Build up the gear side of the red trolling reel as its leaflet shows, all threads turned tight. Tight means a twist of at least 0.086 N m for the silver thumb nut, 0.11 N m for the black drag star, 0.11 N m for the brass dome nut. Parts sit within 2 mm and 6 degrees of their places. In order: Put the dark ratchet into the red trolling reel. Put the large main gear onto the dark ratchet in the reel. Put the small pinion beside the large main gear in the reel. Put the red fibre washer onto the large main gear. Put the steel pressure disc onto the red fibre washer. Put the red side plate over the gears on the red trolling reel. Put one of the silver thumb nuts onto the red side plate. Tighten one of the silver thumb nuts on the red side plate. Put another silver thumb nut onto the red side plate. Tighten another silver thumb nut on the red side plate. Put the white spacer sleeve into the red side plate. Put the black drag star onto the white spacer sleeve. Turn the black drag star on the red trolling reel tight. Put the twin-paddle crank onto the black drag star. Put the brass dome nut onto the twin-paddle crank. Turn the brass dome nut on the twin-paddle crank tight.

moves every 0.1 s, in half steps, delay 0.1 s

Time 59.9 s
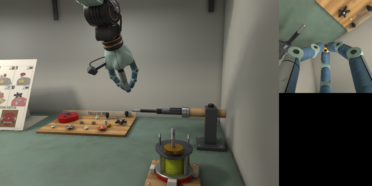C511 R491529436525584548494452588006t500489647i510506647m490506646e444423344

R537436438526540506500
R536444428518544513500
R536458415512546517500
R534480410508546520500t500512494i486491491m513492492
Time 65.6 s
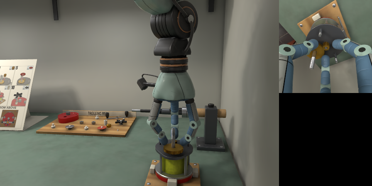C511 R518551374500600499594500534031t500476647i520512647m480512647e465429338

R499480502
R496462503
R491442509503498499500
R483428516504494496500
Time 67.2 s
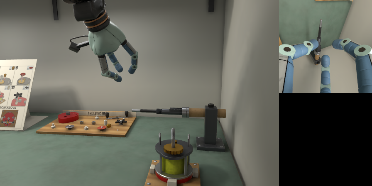C511 R484519420528581551544442568031t500476647i520512647m480512647e435412328

R446550591479466501500
R450560582467470508500
R459564569460474513500
R466566559457478514500
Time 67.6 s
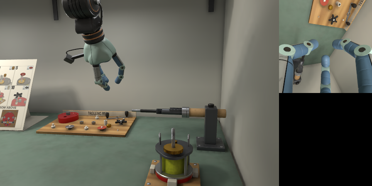C511 R473531437514592536529461588031t500476647i520512647m480512647e440423347

R469570554454482515500
R472576551455484514500
R474580543464486509500
R478580536473488505500
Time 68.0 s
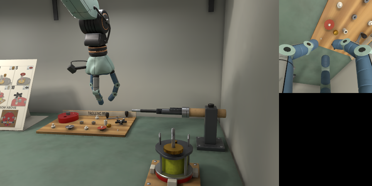C511 R467548447501600505519494598031t500476647i520512647m480512647e443446369

R485568526487492503500
R493556514
R497540505
R499524502
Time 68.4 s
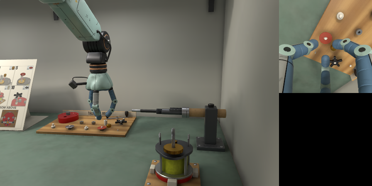C511 R464561451500600500515500599031t500476647i520512647m480512647e443458376

R499512502500500500500
hold
hold
hold
R501512498
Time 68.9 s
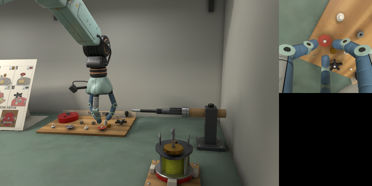C511 R464562451500600499515501599031t500476647i520512647m480512647e443459377

R502526496500502500500
R501532498
R500528500500502500500
R500516500
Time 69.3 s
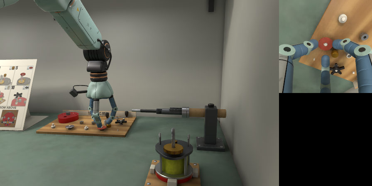C511 R464568451500600499516501599031t500476647i520512647m480512647e444462378

hold
hold
hold
Rt500506500i495497500m505497500
hold
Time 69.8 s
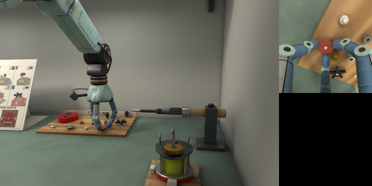C511 R464569451500600500517500599031t500476647i520512647m480512647e444463378

Rt500506500m505497500
Rt500502499i498499499m502499499
Rt500506498i494496497m507496497
Rt500507497i492495496m508495496
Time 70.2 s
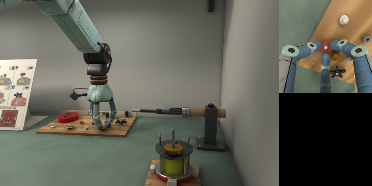C511 R464569451500600500517500599020t500482647i516509647m484509647e444462378

R502498501
R500494500
R500488500
R500482500
